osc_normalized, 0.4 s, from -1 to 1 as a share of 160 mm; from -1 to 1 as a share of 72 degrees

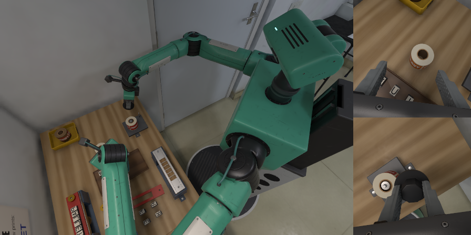R 637 112 137, 20 14 -97, 59 -81 1, 32. L 573 386 139, 64 -3 -76, -3 -100 1, 78. Base. Camera 171 471 823, 25 -49 -83, -88 -48 1

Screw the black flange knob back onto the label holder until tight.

[-0.168, 0.267, -0.076, -0.098, 0.126, 0.115, 0.61, -0.003, 0.028, 0.007, -0.001, 0.000, 0.006, -0.47, 0.000, 0.000, 0.000]
